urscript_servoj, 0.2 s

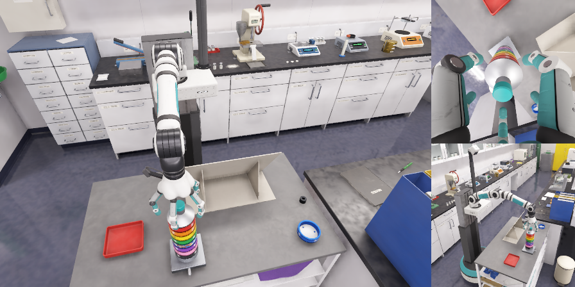R joints 6 63 43 0 72 -95, 802 -71 303, 4 0 -100, 0 100 0, 118, tips 0 -67 147, 62 -20 146, 40 54 147, -40 54 147, -63 -20 147. Torso joints 837. Base. Camera 1279 -68 943, -75 18 -64, 24 97 -1
servoj([0.0967, 1.1031, 0.7433, 0.0004, 1.2541, -1.6661])
rq_move(65)
set_thumb([0.000, -0.067, 0.147])
set_index([0.062, -0.020, 0.146])
set_middle([0.040, 0.054, 0.147])
set_ring([-0.040, 0.054, 0.147])
set_little([-0.063, -0.020, 0.147])
set_torso([0.837])
set_base([0.000, 0.000, 0.0000])

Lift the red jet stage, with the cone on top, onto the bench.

servoj([0.0962, 1.1286, 0.7625, 0.0001, 1.2070, -1.6655])
rq_move(89)
set_thumb([0.000, -0.063, 0.147])
set_index([0.051, -0.017, 0.146])
set_middle([0.033, 0.046, 0.147])
set_ring([-0.033, 0.046, 0.147])
set_little([-0.052, -0.017, 0.147])
set_base([0.000, 0.000, 0.0001])
